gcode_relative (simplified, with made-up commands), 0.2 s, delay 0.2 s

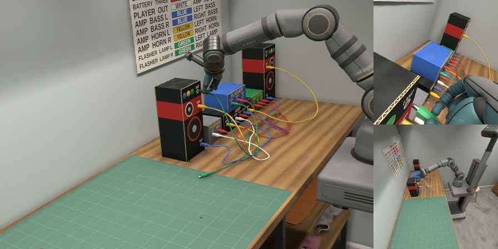R 617 -19 221, 42 7 -90, -1 -100 -8, 2, tips 16 27 90, 16 47 92, 5 37 54. Base. Camera -141 1214 664, 53 -77 -35, -84 -54 -7

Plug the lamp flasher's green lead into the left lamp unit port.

G91 G1 X2.6 Y-0.1 Z-0.1 A0.2 B0.0 C0.2 S0.0
